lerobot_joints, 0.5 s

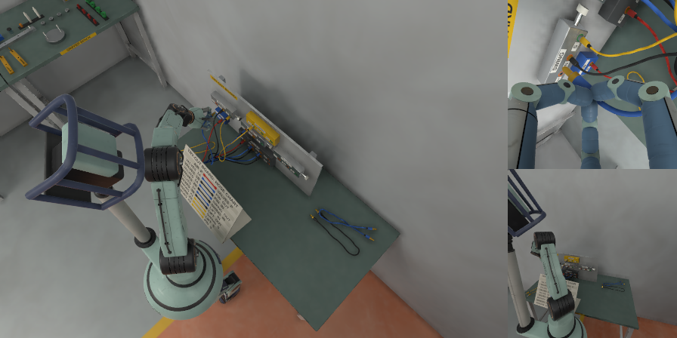R joints -52 26 97 -54 36 -92, 464 420 1085, 60 8 -79, -80 -2 -60, 2, tips 0 -9 130, 9 1 134, -9 1 134. Torso joints 304. Base. Camera 66 -338 2278, 28 32 -90, 72 -69 -2
{"j1.pos": -51.9, "j2.pos": 25.8, "j3.pos": 97.3, "j4.pos": -54.1, "j5.pos": 36.5, "j6.pos": -91.8, "grip.pos": 1, "thumb_x.pos": 0.0, "thumb_y.pos": -8.5, "thumb_z.pos": 129.8, "index_x.pos": 9.2, "index_y.pos": 1.3, "index_z.pos": 134.1, "middle_x.pos": -8.7, "middle_y.pos": 1.3, "middle_z.pos": 134.2, "t1.pos": 304.5, "forward.pos": 0.0, "left.pos": 0.0, "turn_left.pos": 0.0}

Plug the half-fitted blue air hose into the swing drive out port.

{"j1.pos": -55.7, "j2.pos": 44.9, "j3.pos": 75.4, "j4.pos": -56.4, "j5.pos": 43.7, "j6.pos": -89.3, "grip.pos": 0, "thumb_x.pos": 0.0, "thumb_y.pos": -4.6, "thumb_z.pos": 127.4, "index_x.pos": -5.6, "index_y.pos": -3.4, "index_z.pos": 123.5, "middle_x.pos": 6.0, "middle_y.pos": -3.5, "middle_z.pos": 123.4, "t1.pos": 304.4, "forward.pos": 0.0, "left.pos": 0.0, "turn_left.pos": 0.0}
